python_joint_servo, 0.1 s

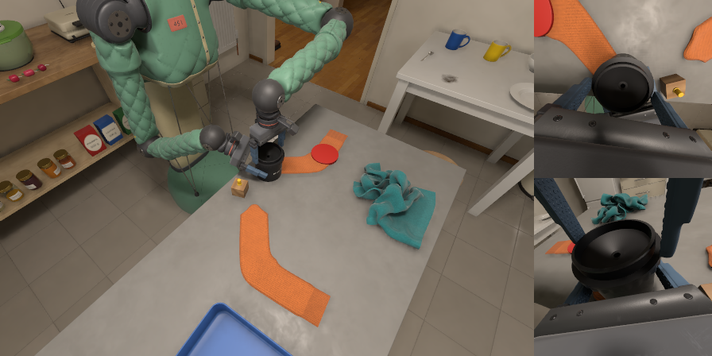R joints -5 5 -2 132 -157 57 -15, 670 -181 43, 88 34 -34, 36 -93 0, 95. L joints 82 12 -89 99 -98 90 78, 672 -180 106, 0 0 -100, -16 -99 0, 105. Torso joints 666. Camera 1041 -668 729, -38 49 -78, 79 61 0
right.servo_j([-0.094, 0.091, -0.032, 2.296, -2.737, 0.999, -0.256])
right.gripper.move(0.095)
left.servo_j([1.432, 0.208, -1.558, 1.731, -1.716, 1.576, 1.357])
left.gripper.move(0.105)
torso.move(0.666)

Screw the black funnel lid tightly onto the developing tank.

right.servo_j([-0.095, 0.091, -0.032, 2.296, -2.737, 0.998, -0.257])
right.gripper.move(0.085)
left.servo_j([1.432, 0.206, -1.558, 1.729, -1.715, 1.577, 1.356])
left.gripper.move(0.065)
